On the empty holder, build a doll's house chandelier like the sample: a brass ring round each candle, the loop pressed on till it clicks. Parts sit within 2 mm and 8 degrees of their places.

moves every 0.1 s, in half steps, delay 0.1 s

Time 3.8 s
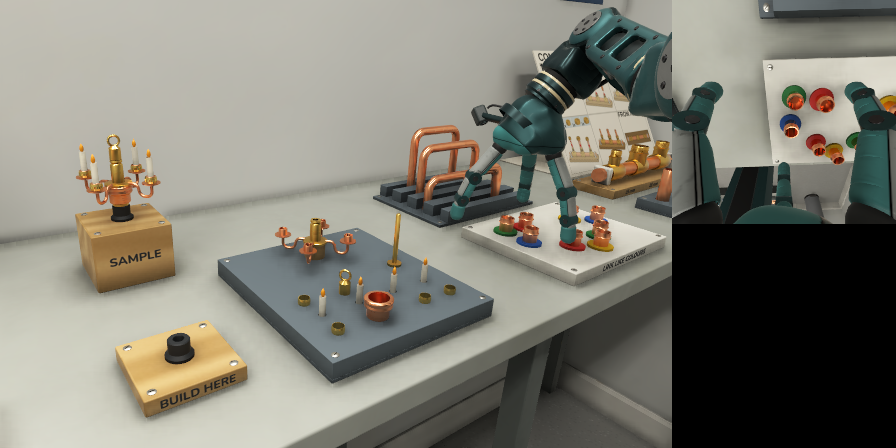C521 R568562427500600504600500508148t500416653i573542653m427542653e581507360

hold
R500494500
R500480500e500482500
R500462500e500464500
R500452500e500454500
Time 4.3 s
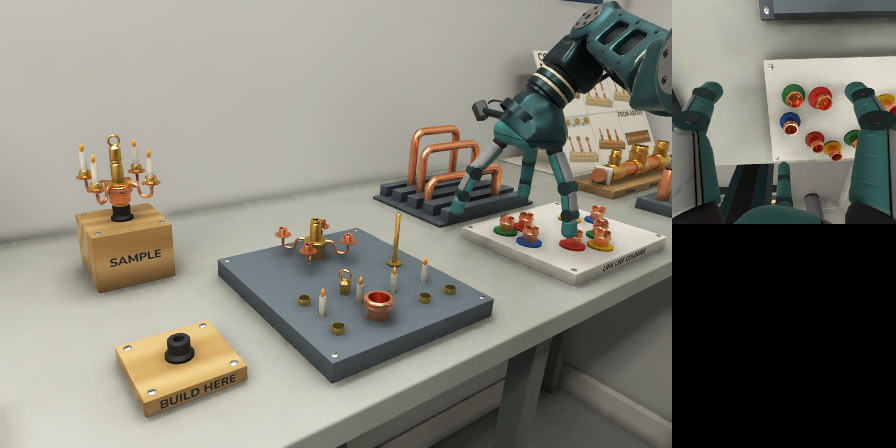C521 R568557427500600505600500508148t500416653i573542653m427542653e581504360

R500456500e500456500
R500464500e500458500
R500480500e500472500
hold
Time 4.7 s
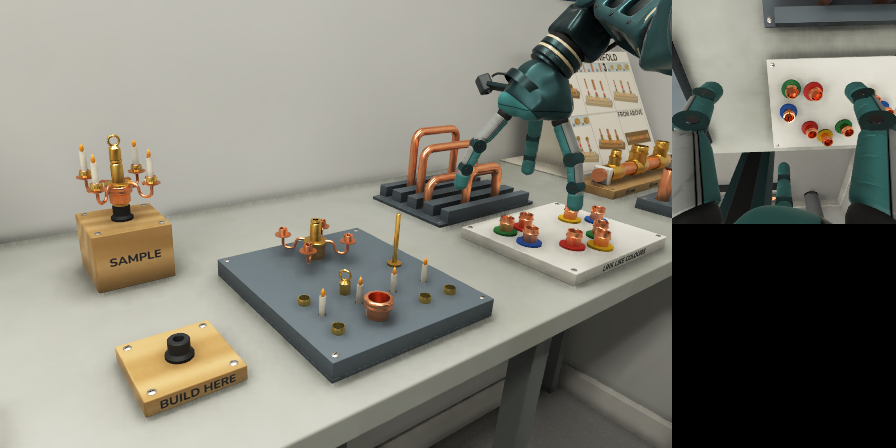C521 R568550427500600505600500508148t500416653i573542653m427542653e581495360

hold
hold
hold
hold
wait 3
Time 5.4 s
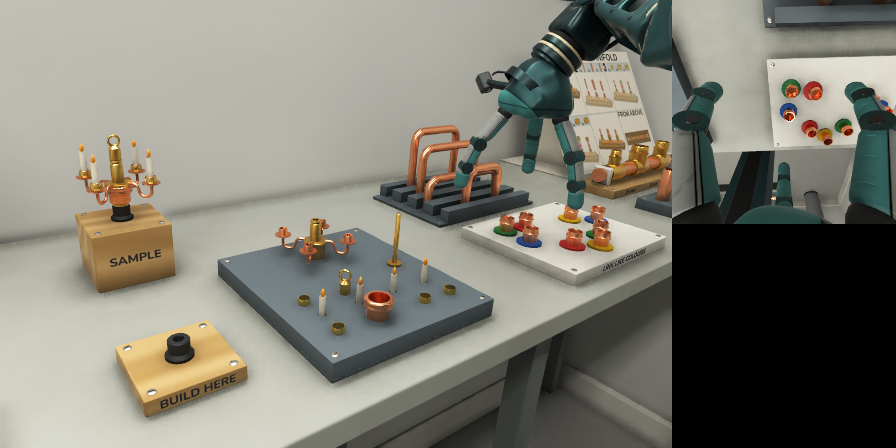C521 R568550427500600504600500508148t500416653i573542653m427542653e581495360

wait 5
R500492500t500501500i499500500m501500500
R500482500t500507500i494497500m506497500
R500472500t500512500i490494500m510494500
R499468499t500511500i490494500m510494500
R496468496t500508500i491495500m509495500
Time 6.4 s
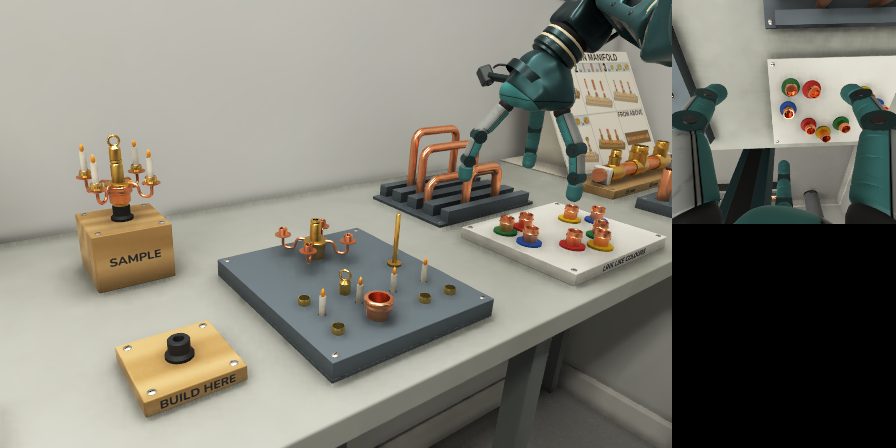C521 R568545427500600505600500508129t500427653i563536653m437536653e581495360

R490474494t500505500i491495500m509495500
R479482487t500505500i491495500m509495500
R468488479t500506500i491495500m509495500
R456492472t500507500i491495500m509495500
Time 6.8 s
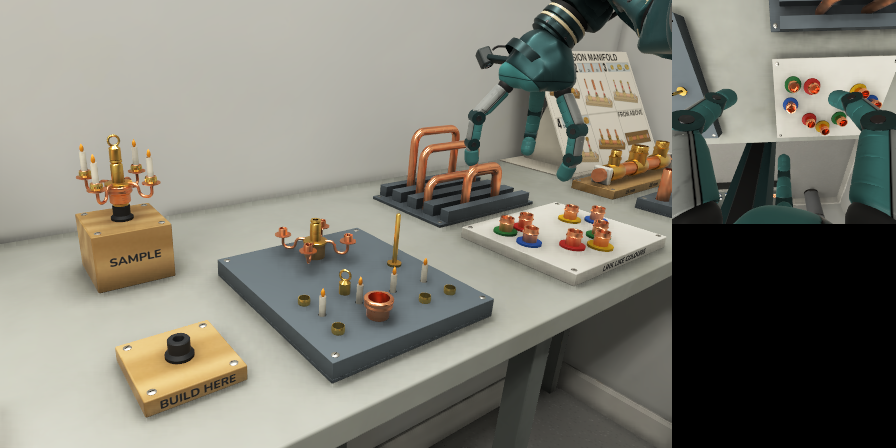C521 R564540424500600505600500508108t500434653i553530653m447530653e579497358

R447494466497500500500t500508500i490494500m510494500
R440494463t500508500i490494500m510494500
R434496457497500500500t500508500i490494498m510494498
R432498456t500508499i490494492m510494492
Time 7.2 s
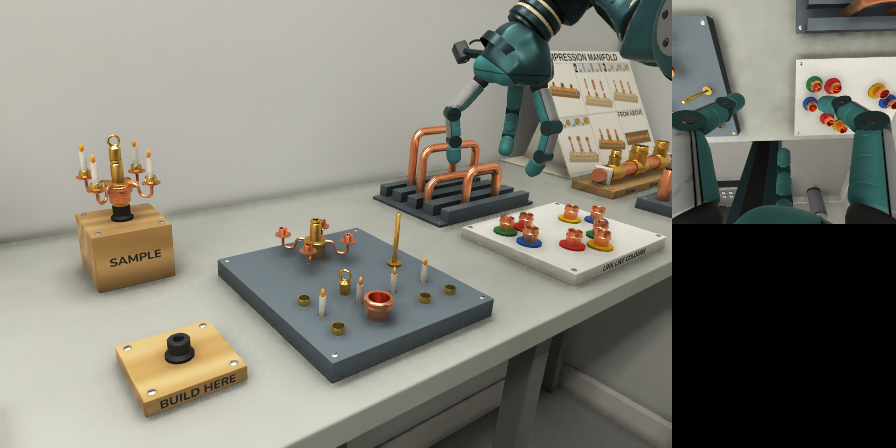C521 R553539417500600504600500508087t500443653i543525653m458525653e574500353

R431498457497500500500t500508500i490494488m510494488
R431498457t500510499i489494486m511494486
R434498457497500500500t500512493i490494491m510494491
R439500460t500512489i491495496m509495496
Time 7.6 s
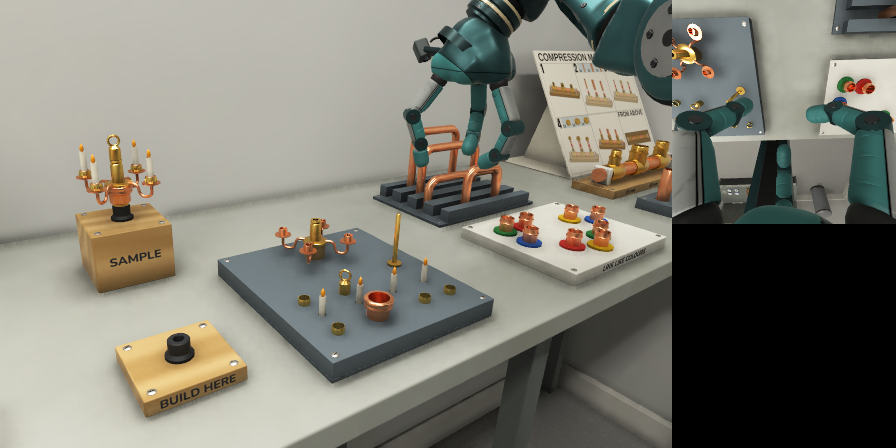C521 R537539407500600502600500508054t500457651i527516638m473516638e569503347

R444498467t500512486i492495499m508495499
R453500472t500511490i495497499m505497499
R460500475497500500500t500509495i495497500m505497500
R468500479t500507499
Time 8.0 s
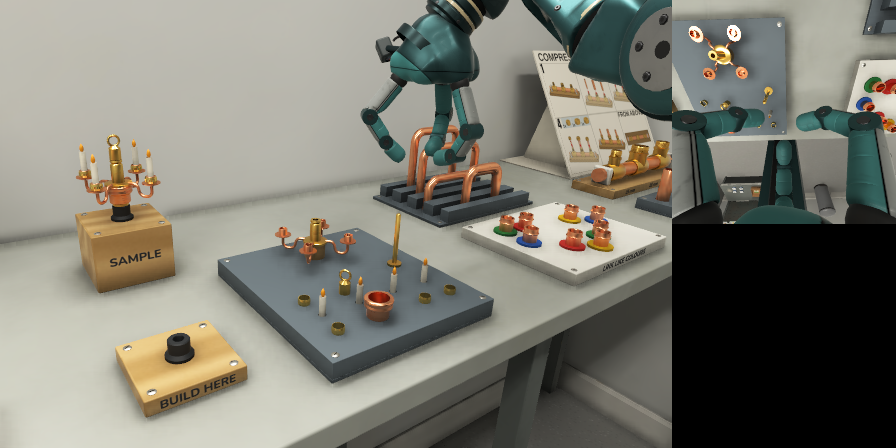C521 R526539400500600501600500508032t500472637i519511637m481511637e565504343

R475500483t500505500
R482502487t500504500
R488502492t500502499i499499499m501499499
R494500498t500504497i494497496m506497496
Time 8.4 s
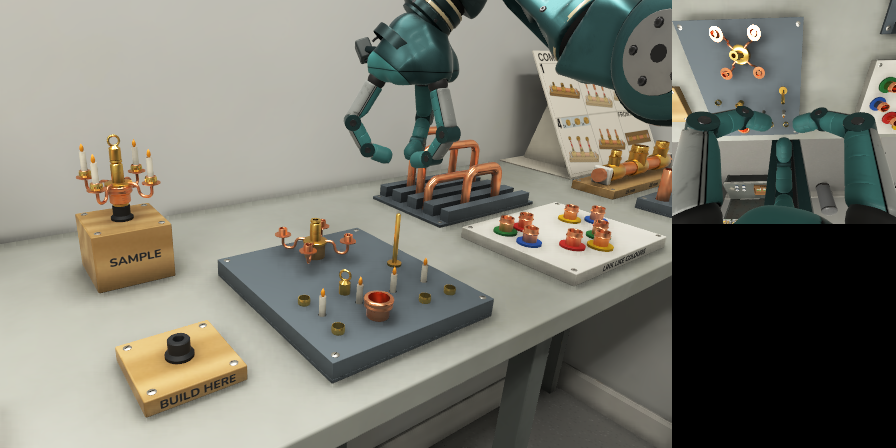C521 R522539398500600500600500508025t500477637i517510637m483510637e563505342

Rt500502500i500500499m500500499
Rt500502500i498499499m502499499
R500500500t500505498i494497497m506497497
Rt500501500i500500501m500500501
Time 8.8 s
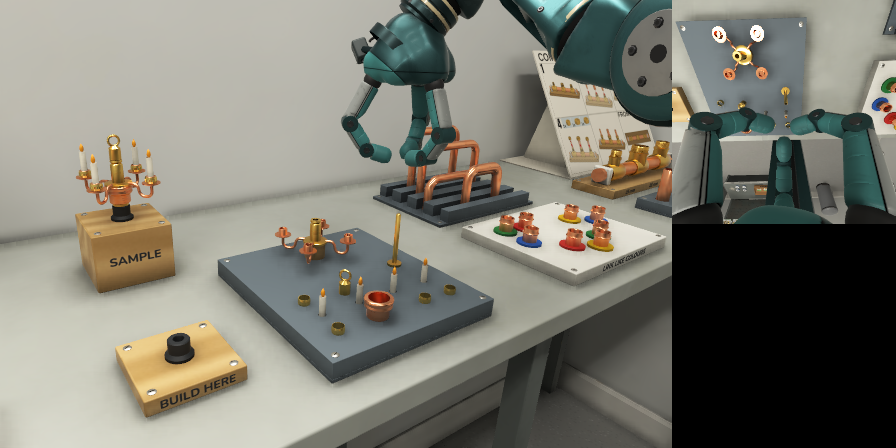C521 R522539398500600500600500508020t500480636i515508635m485508635e563505342

Rt500500501i503502502m497502502
R500502500
R500512500
R501524501
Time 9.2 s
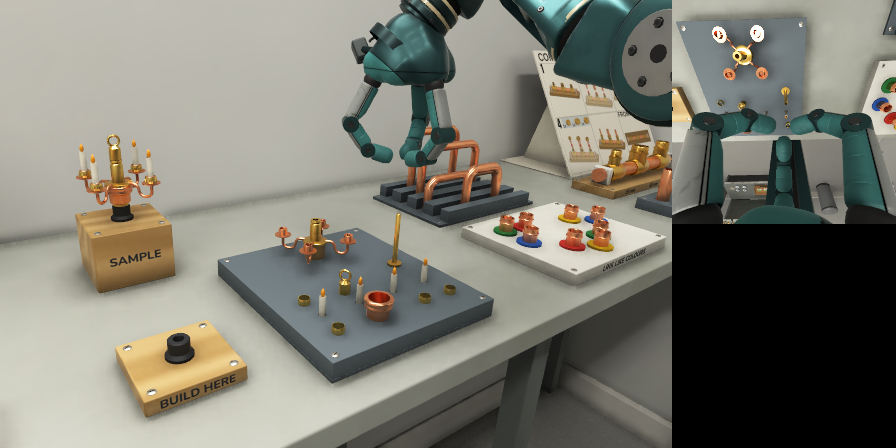C521 R522539398500600500600500508021t500481636i516509636m484509636e563505342

R501538501
R500546503
R500552503
R501554501
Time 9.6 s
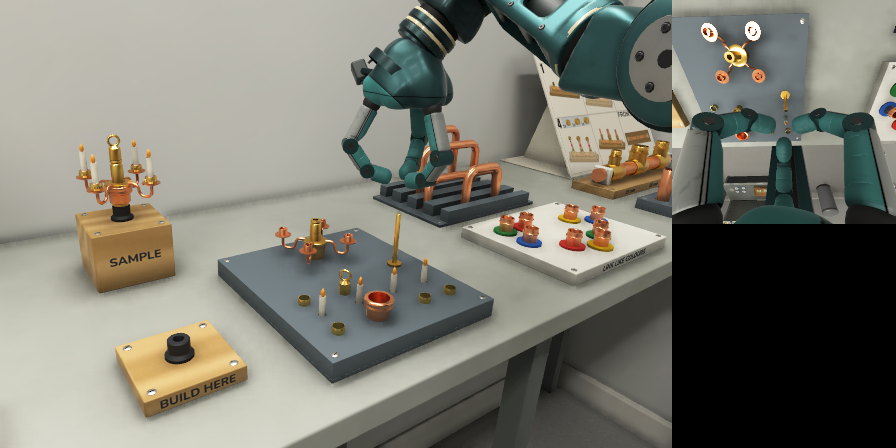C521 R522549398500600500600500508021t500481636i516509636m484509636e564506340

R500548500
R500538500
R500530500
R500526500
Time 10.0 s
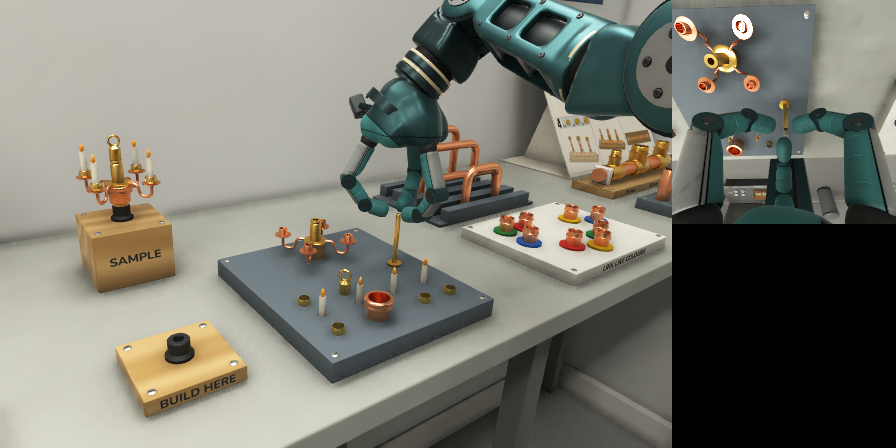C521 R522558398500600500600500508021t500481636i516509636m484509636e565506339

R500522500
R500516500
R500510500
R500506500
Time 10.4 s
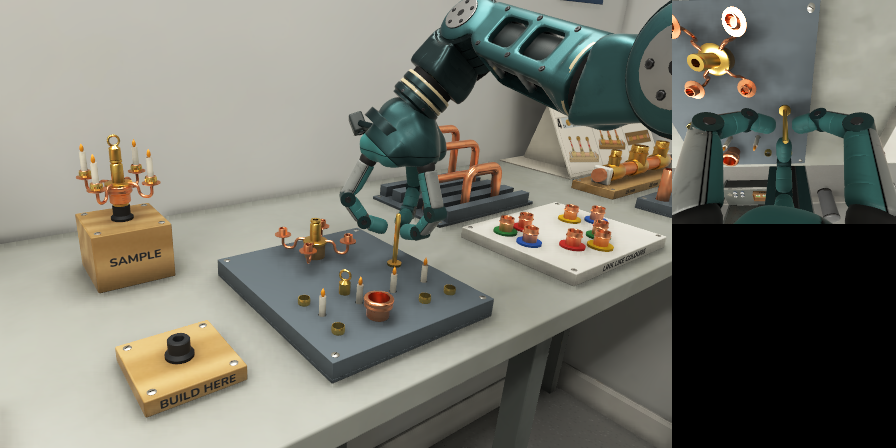C521 R522562398500600500600500508021t500481636i516509636m484509636e565506339

hold
hold
hold
Rt500505500i496498500m504498500
hold
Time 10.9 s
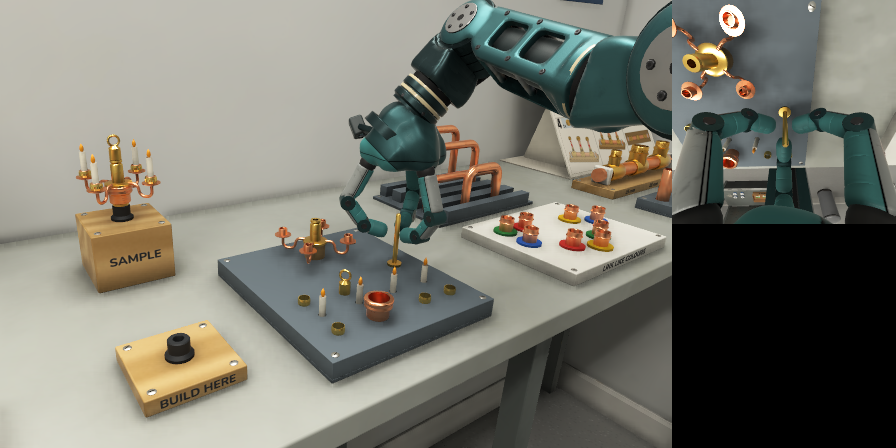C521 R522562398500600500600500508020t500482636i516509636m484509636e565506339

Rt500505500i496498500m504498500
Rt500504500i496497500m504497500
Rt500504500i496498500m504498500
Rt500504500i496497500m504497500
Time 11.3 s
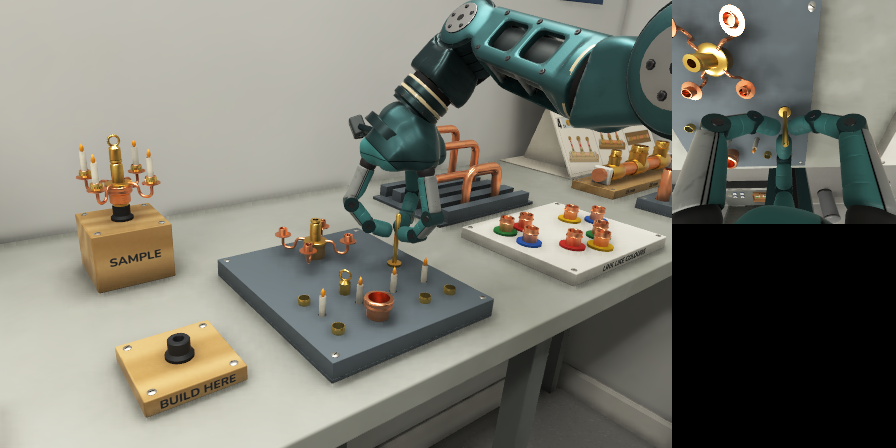C521 R522562398500600500600500508007t500489636i510506637m490506637e565506339

Rt500504500i496497500m504497500
Rt500504501i496497500m504497500
Rt500500499i498499498m502499498
Rt500502497i495497495m505497495
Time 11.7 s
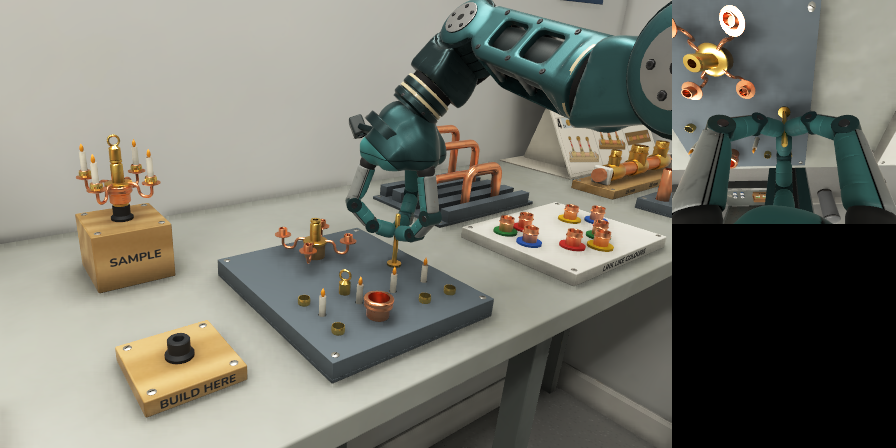C521 R522562398500600500600500508003t500490637i509505637m492505637e565506339

Rt500505495i492495492m508496492
Rm508495493
hold
Rm507496495
hold
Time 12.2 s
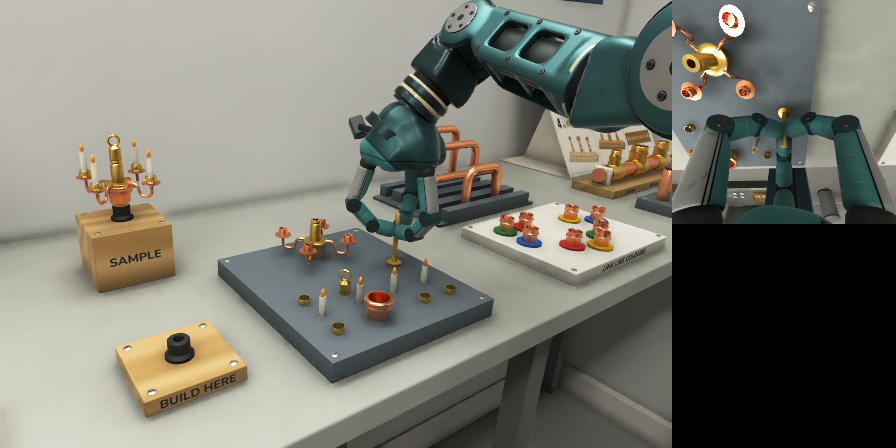C521 R522562398500600500600500508001t500491635i508505636m492505636e565506339

hold
R500490500
R500478500
R499472501
R497470497
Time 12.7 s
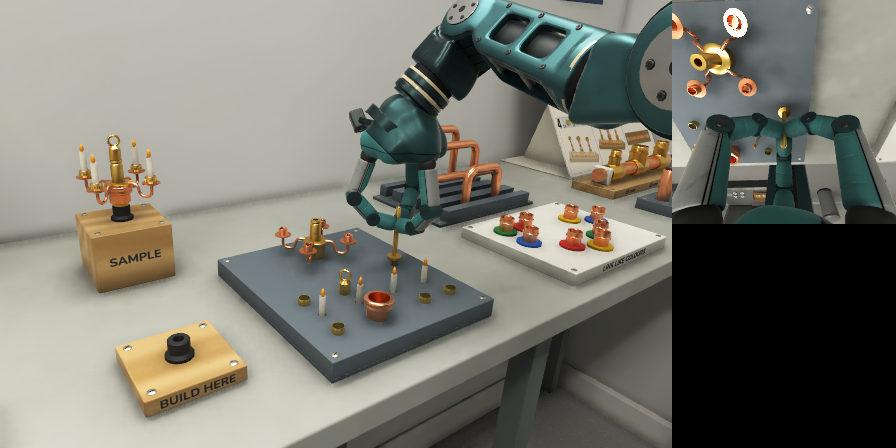C521 R522558398500600500600500508001t500491635i508505636m492505636e565506339

R487468488
R474470475
R458474460
R444480448
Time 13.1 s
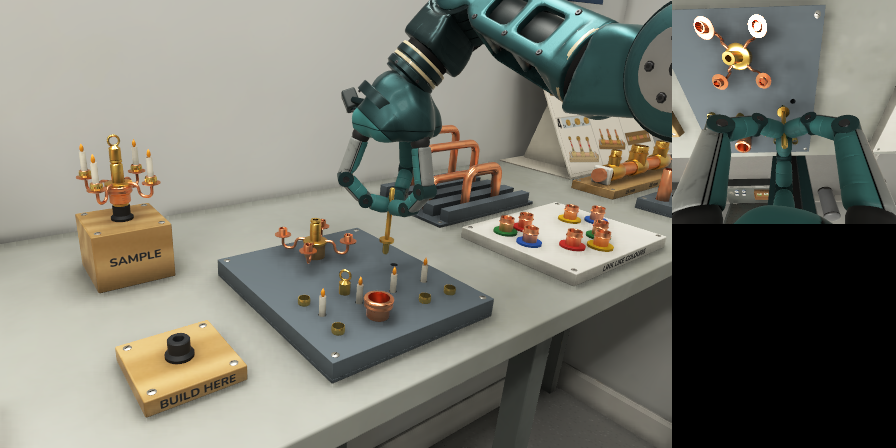C521 R517552394500600500600500508001t500491635i508505636m492505636e563507337

R431486436
R423490430
R423494427
R425498428
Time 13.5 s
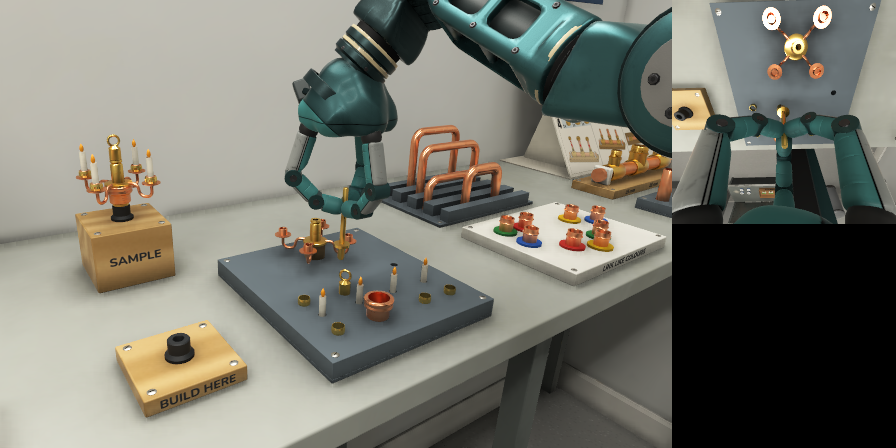C521 R500550377501600500600499508001t500491635i508505636m492505636e559508331

R423500427
R422502428
R423504430
R428506434
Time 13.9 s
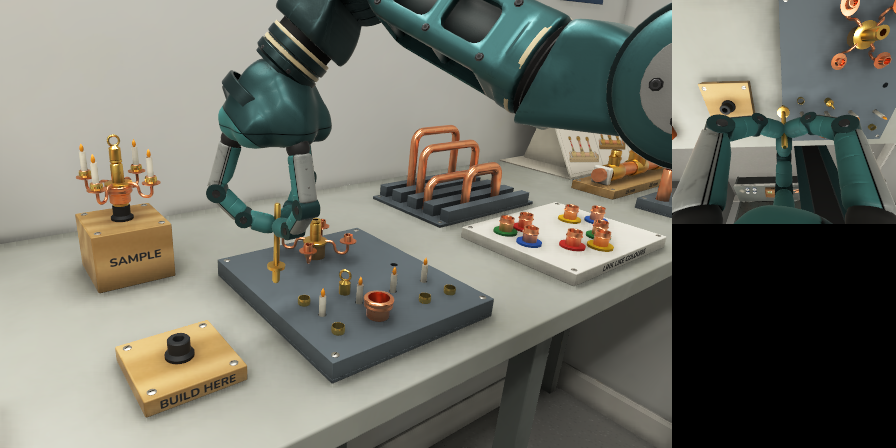C521 R485550364501600500600499508001t500491635i508505636m492505636e554507326

R435506437
R443506447
R455508457
R465508467
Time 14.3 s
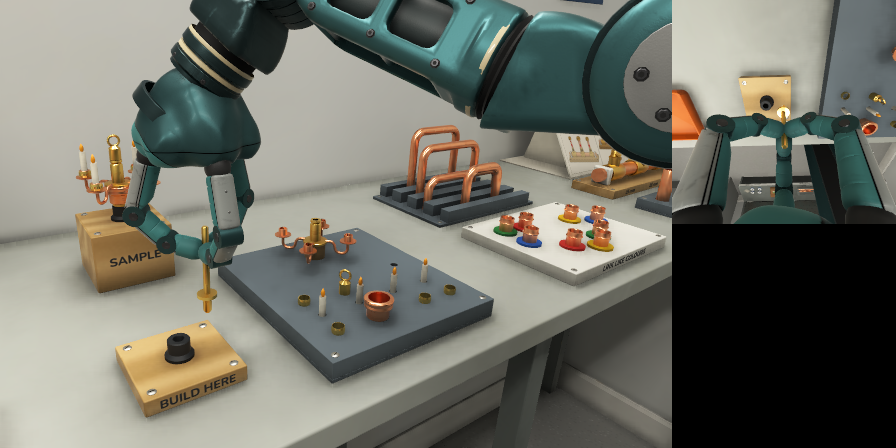C521 R473552352501600500600499508001t500491635i508505636m492505636e548506324

R475506477
R484504485
hold
R499500499
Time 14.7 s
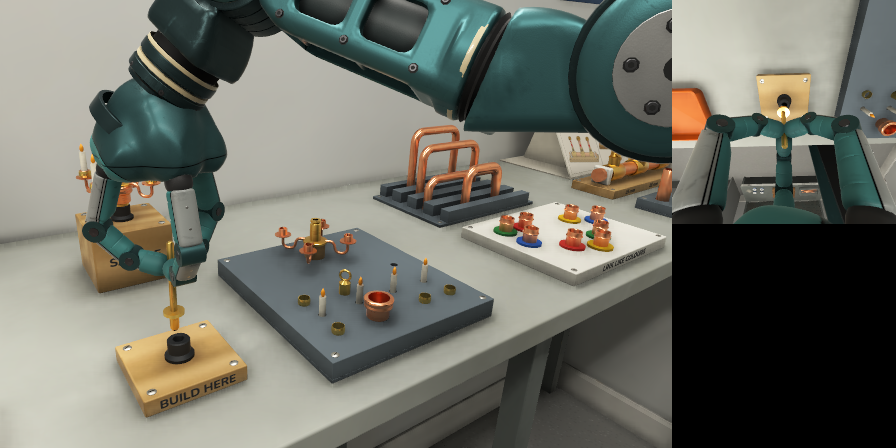C521 R469553349501600500600499508001t500491635i508505636m492505636e546505323

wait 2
R504502501
R504506501
R504506501
R501506501
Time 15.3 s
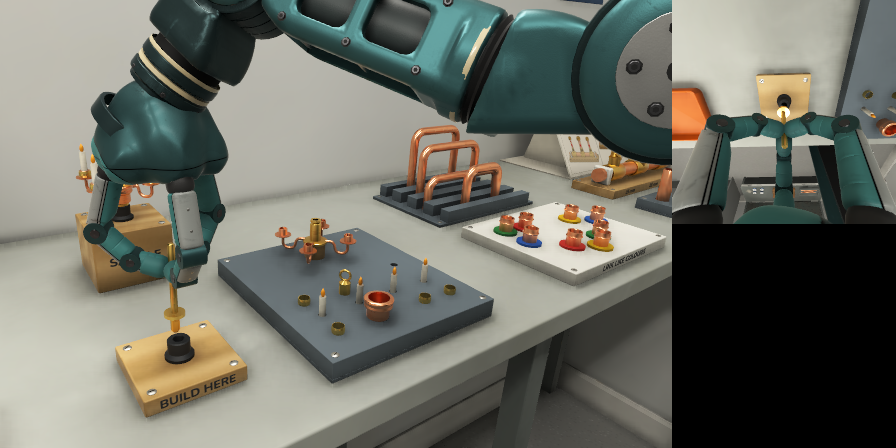C521 R470554349500600500600500508001t500491635i508505636m492505636e546506323

R500506500
R500508500
R500508500
R500510500
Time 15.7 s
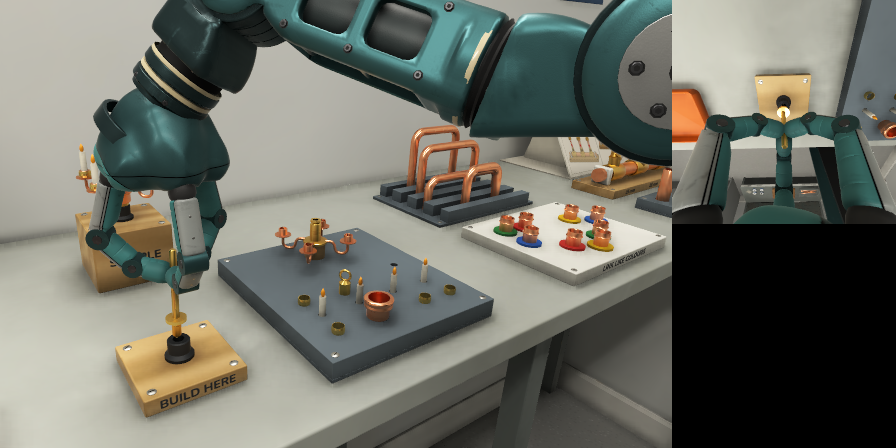C521 R470556349500600500600500508001t500491635i508505636m492505636e547506323

R500512500
R501514499
R500514500
R500510500
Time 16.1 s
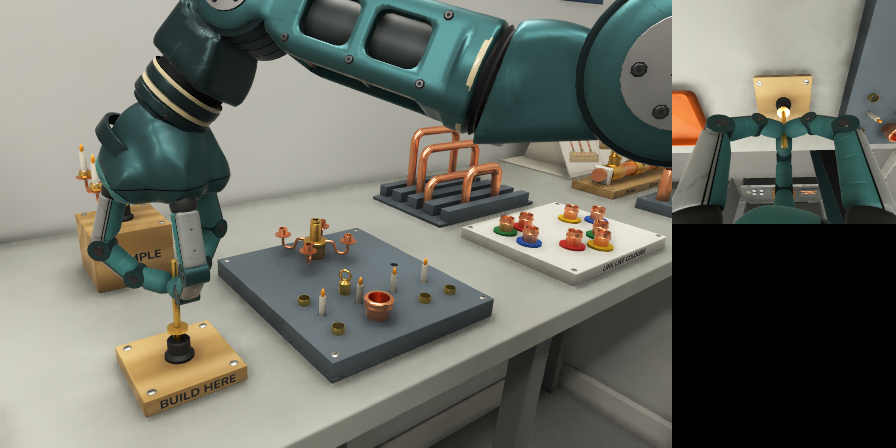C521 R470558349500600500600500508001t500491635i508505636m492505636e547506322

R500506500
R500504500
hold
hold
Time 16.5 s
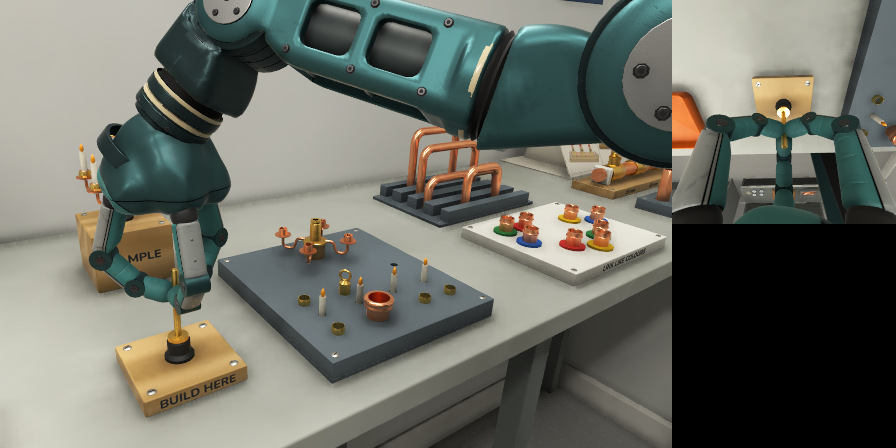C521 R470559349500600500600500508002t500491635i508505636m492505636e547506322

hold
Rt500502498i496498497m504498497
Rt500501500i499500500m501500500
Rt500499500i501500500m499500500
Rt500498500i501501500m499501500
Rt500497499i502501499m498501499
Rt500497500i502501500m498501500
Rt500492500i508504500m492504500
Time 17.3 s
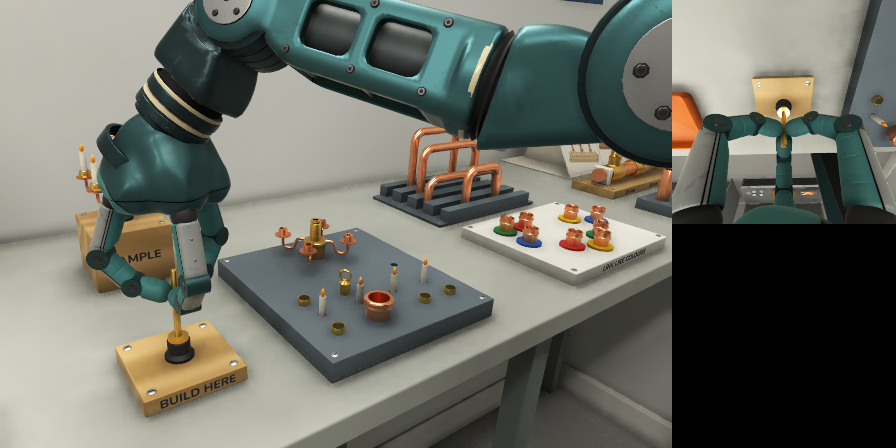C521 R470559349500600500600500508008t500487635i511506636m489506636e547506322

Rt500487502i512507501m488507501
Rt500484501i514508500m486508500
hold
hold
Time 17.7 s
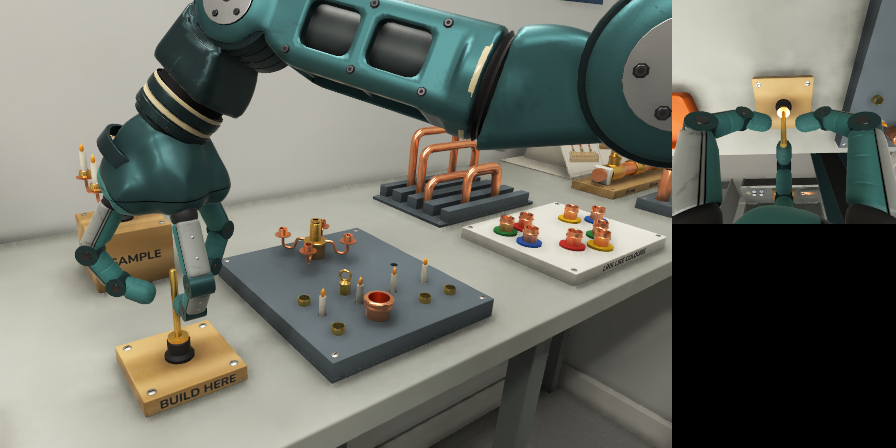C521 R470559349500600500600500508038t500472636i523514636m477514636e547506322

hold
hold
R500498500
R500492500
R500482500
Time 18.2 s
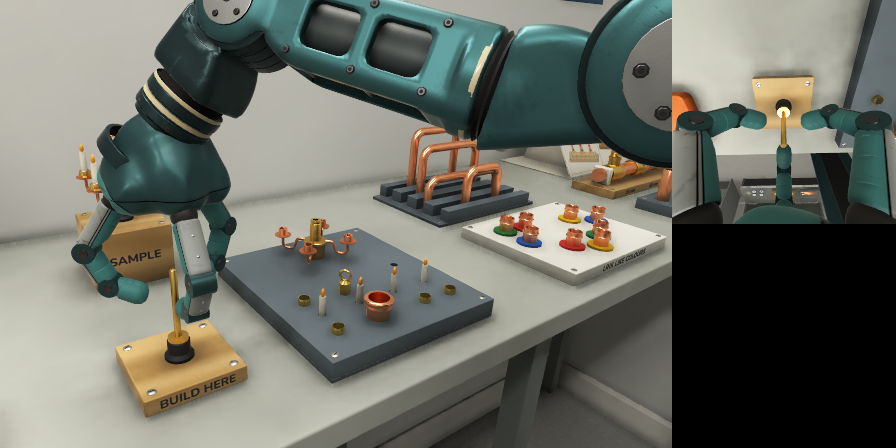C521 R470559349500600500600500508043t500470636i526515636m474515636e547506322

R501472501
R501464501
R512470505500502500500
R529486510500506500500
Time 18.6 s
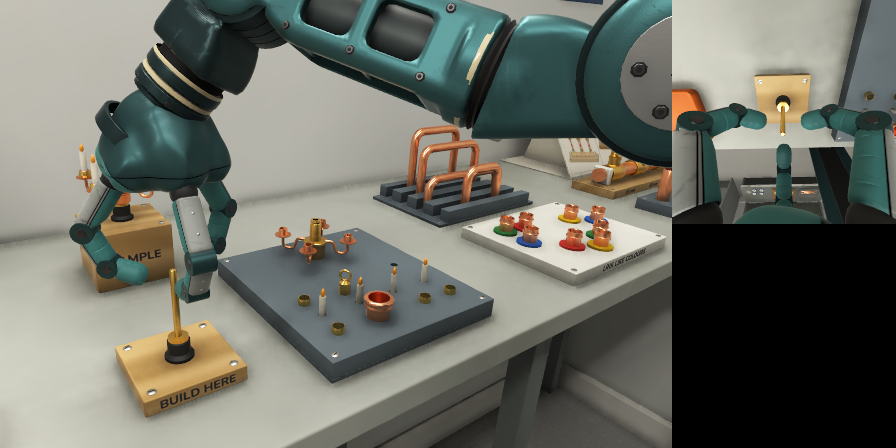C521 R470553349500600500600500508043t500470636i526515636m474515636e547506323

R549506517500510500500
R564516524500516500500
R577522531500522500500
R587526534500526500500
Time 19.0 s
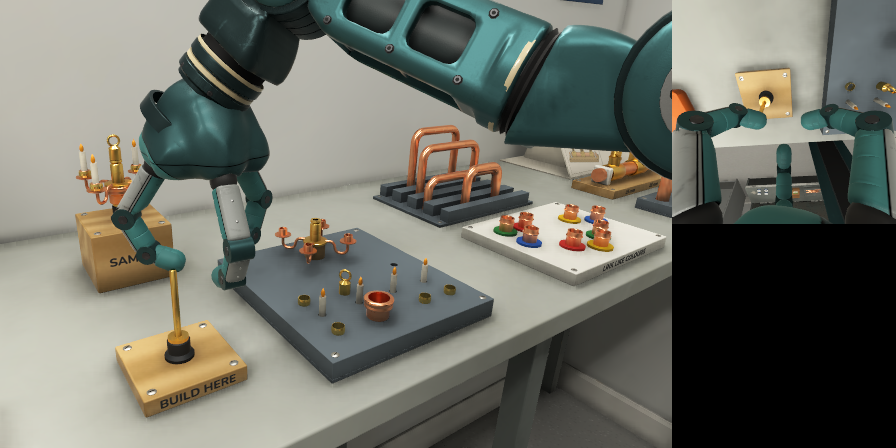C521 R483555354500600500600500497043t500470636i526515636m474515636e557510320

R591528536500526500500
R590528534501526499500
R581524532501524499500
R573520530501522499500
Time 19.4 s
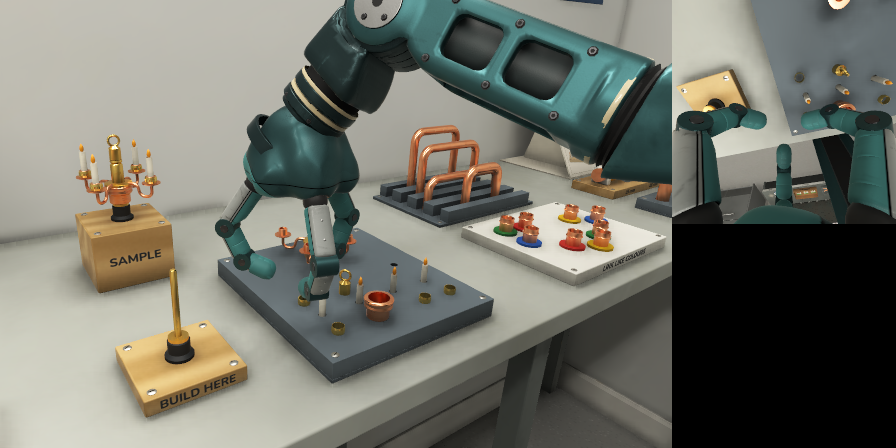C521 R502560361500600500598500478043t500470636i526515636m474515636e569512315

R561514525500518500500
R549510520500514500500
R538506515501508499500
R526504510
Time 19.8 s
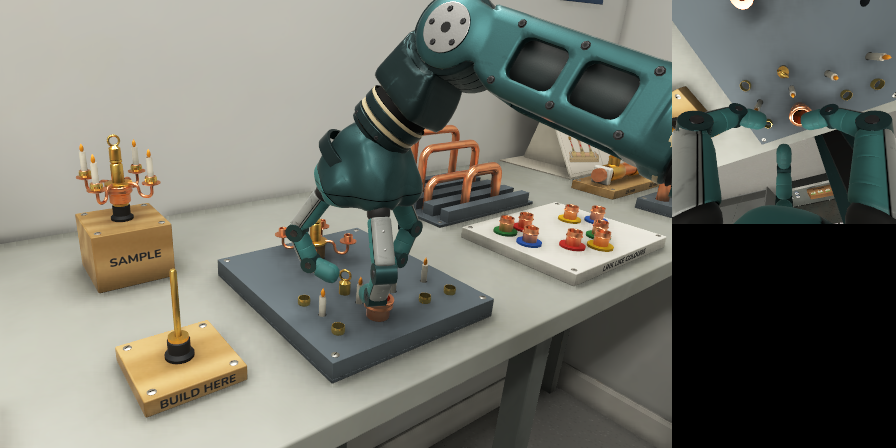C521 R512563366499600500595501468043t500470636i526515636m474515636e574513312

R514502505
hold
hold
hold
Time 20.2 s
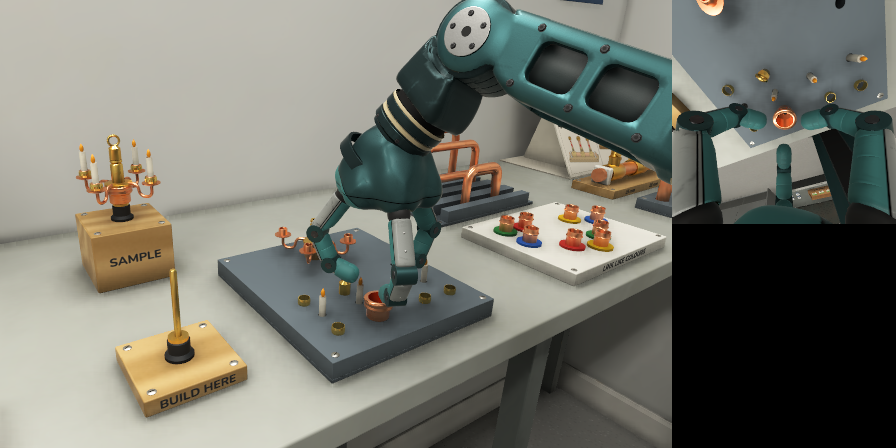C521 R515563367500600501595500468043t500470636i526515636m474515636e575513311

R499510501
R500520503
R500526503
R500530500
R500526500
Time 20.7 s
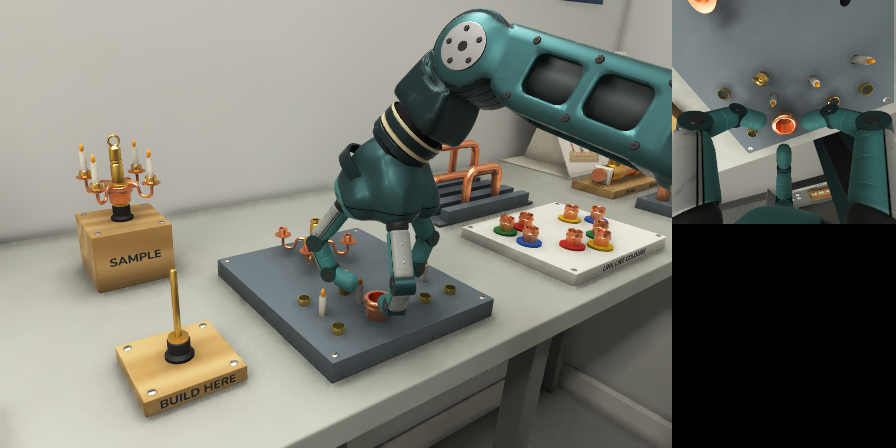C521 R515568367500600501595500468043t500470636i526515636m474515636e575513311

R500520500
R500512500
R500506500
R500504500
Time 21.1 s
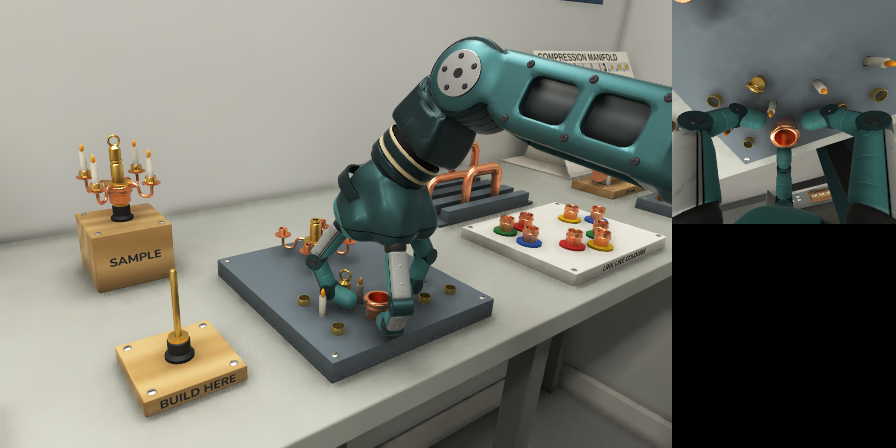C521 R515571367500600501595500468043t500470636i526515636m474515636e575513311

hold
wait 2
Rt500502500i496498500m504498500
hold
Rt500505500
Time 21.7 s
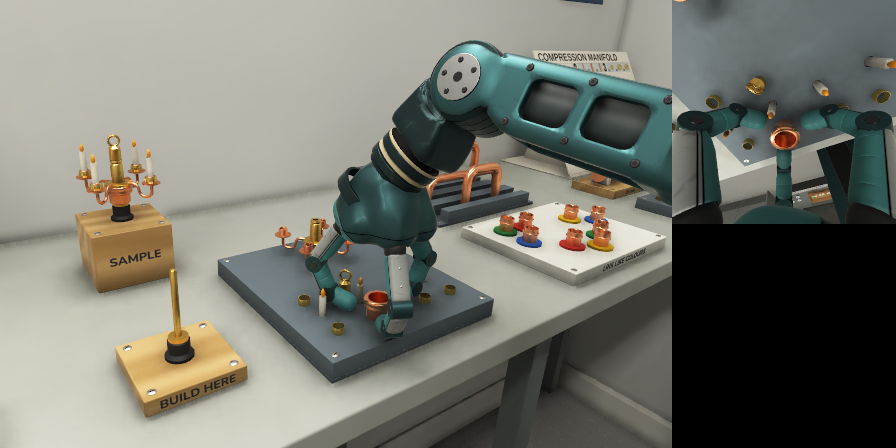C521 R515572367500600501595500468038t500471636i523513636m477513636e575513311

Rt500505500i496498500m504498500
Ri496498500m504498500
Rt500503500
Rt500503500i496498500m504498500
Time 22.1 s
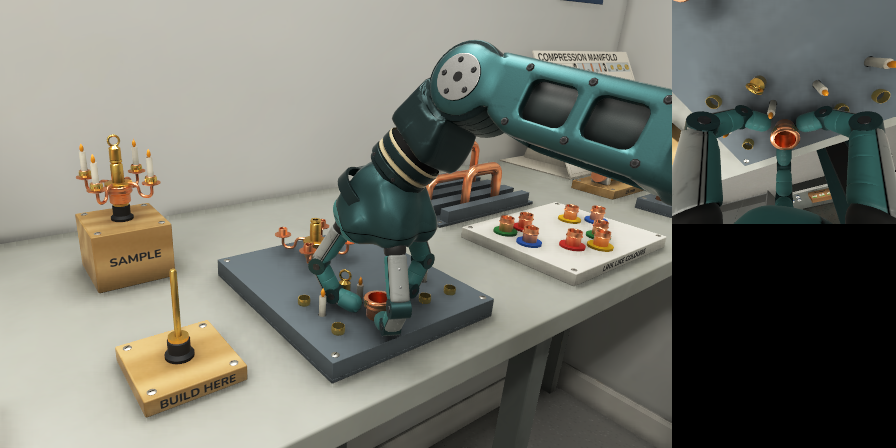C521 R515572367500600501595500468030t500476636i520511636m480511636e575513311

Rt500504500i496498500m504498500
Rt500504500i500500501m500500501
Rt500502498i496498497m504498497
Rt500505495i490494493m510494493
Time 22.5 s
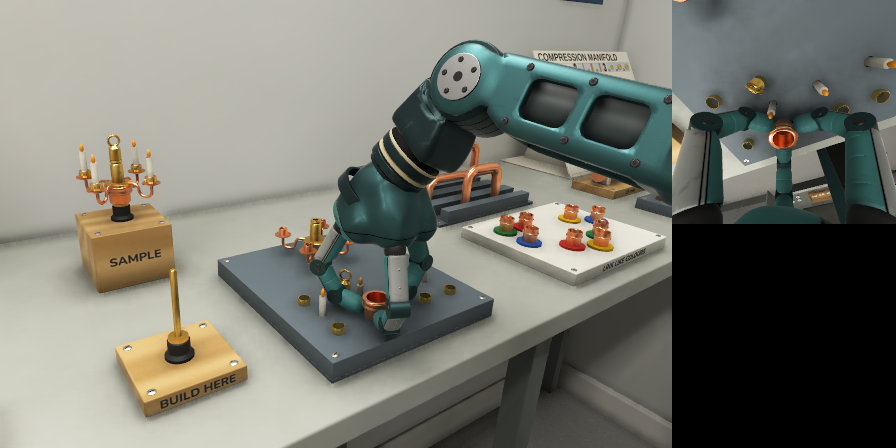C521 R515571367500600501595500468026t500479637i518511637m482511637e575513311

Rt500508494i486492490m514492490
Ri488493492
Rt500508497i490494494m511494494
hold
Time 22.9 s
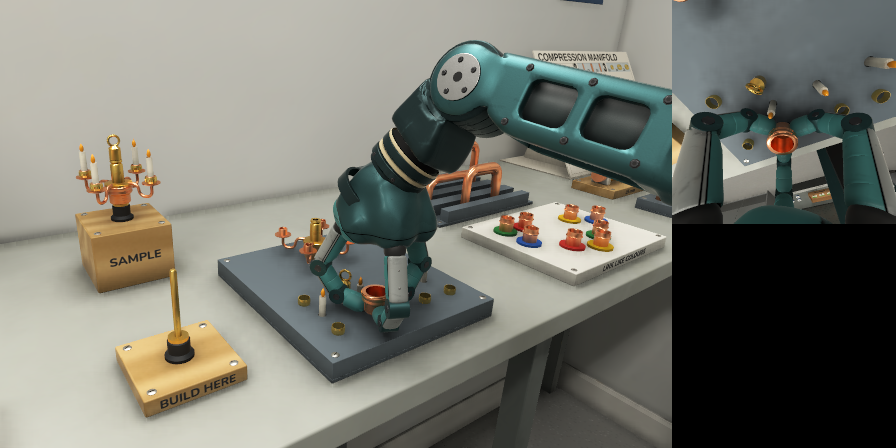C521 R515572367500600501595500468018t500481634i514508634m486508634e575513311

hold
hold
R499488499
R497474497
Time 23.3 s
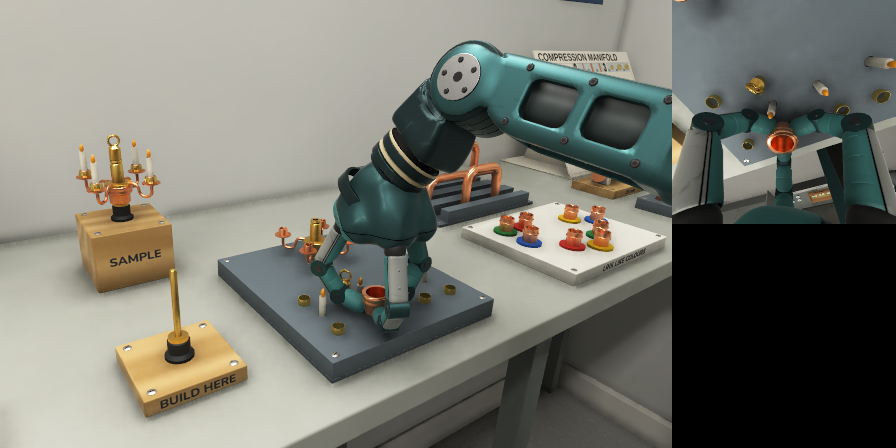C521 R515571367500600501595500468018t500481635i514508634m485508635e575513311

R484462494500496500500
R468454488499492499500
R448448480499488499500
R430448473500484500500
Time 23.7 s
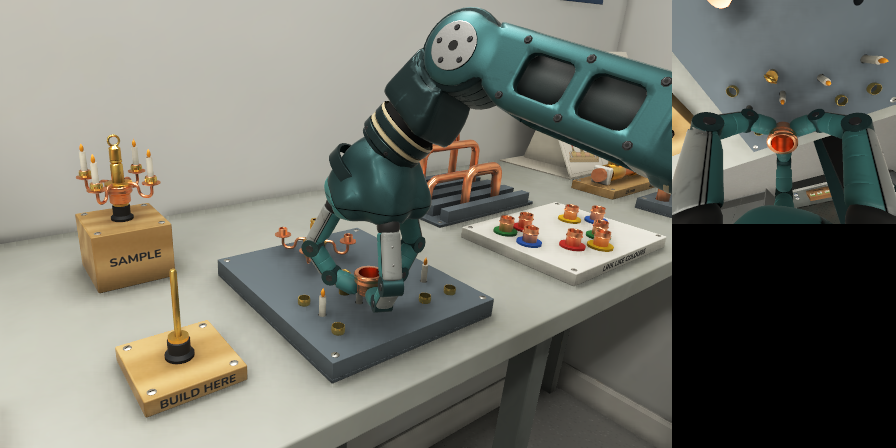C521 R509561364500600500596500473018t500481635i514508634m485508635e572513313

R416450468500482500500
R410454466499482501500
R409460464499482501500
R410468463500482500500
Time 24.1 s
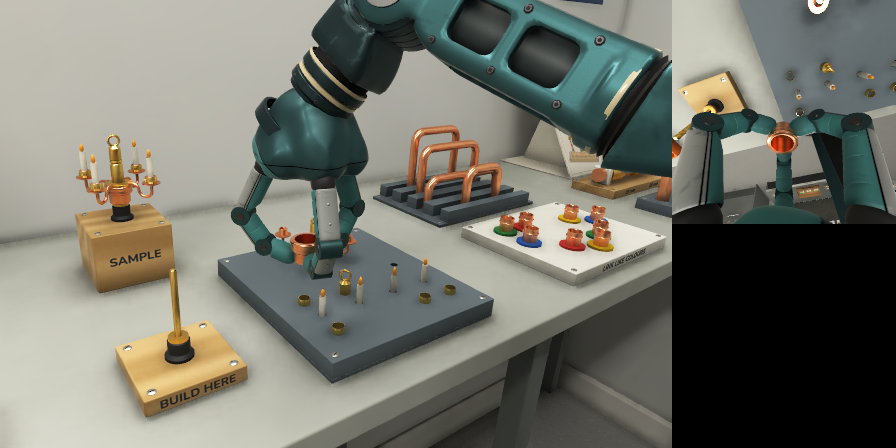C521 R493553358500600501599500484018t500481635i514508634m485508635e561511319

R417474467500484500500
R429480472499486501500
R440488477499490501500
R452494482499492501500
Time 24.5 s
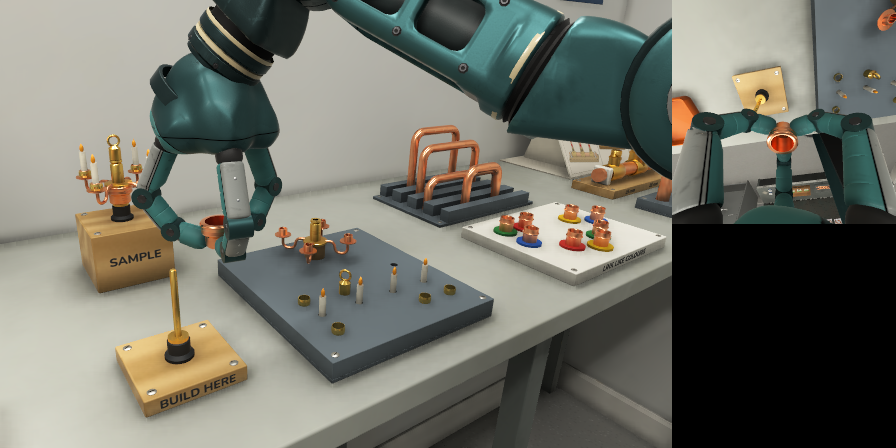C521 R475548351500600500600500496018t500481635i514508634m485508635e549507322

R467496486
R478498491500498500500
hold
hold
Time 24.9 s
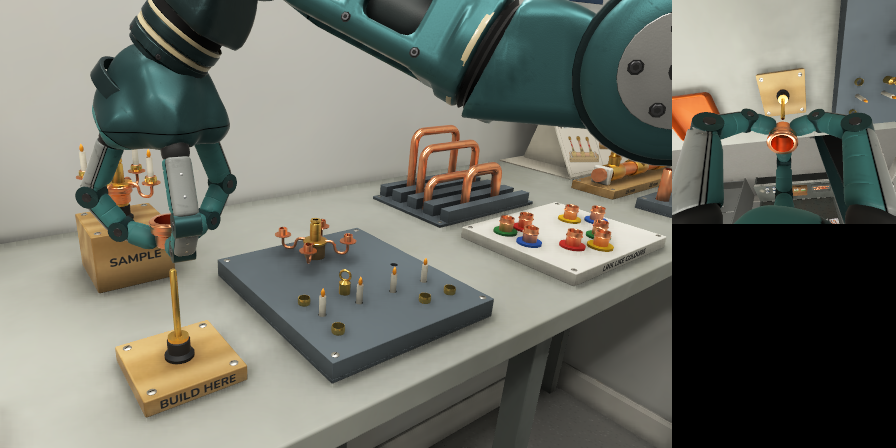C521 R469547349501600500600499498018t500481635i514508634m485508635e545505322

hold
R503506500
R503514500
R503520500
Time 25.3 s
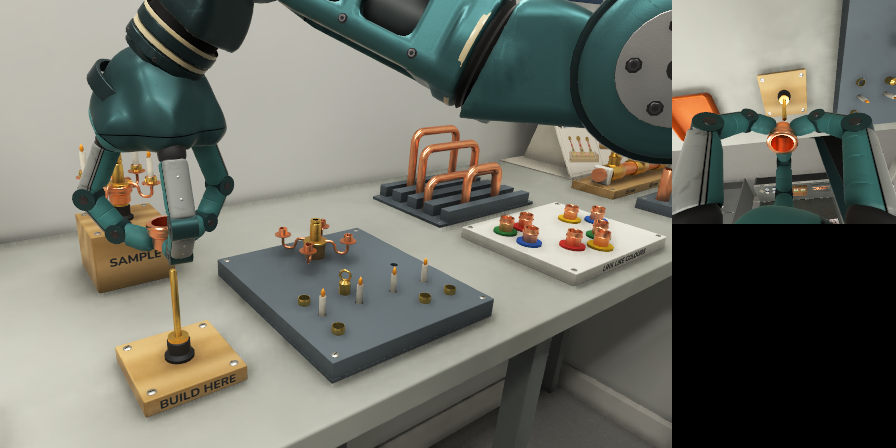C521 R470549349500600500600500498018t500481635i514508634m485508635e546506322

R501520501t500508495i490494494m511493492
R501518501
R500514500
R500510500
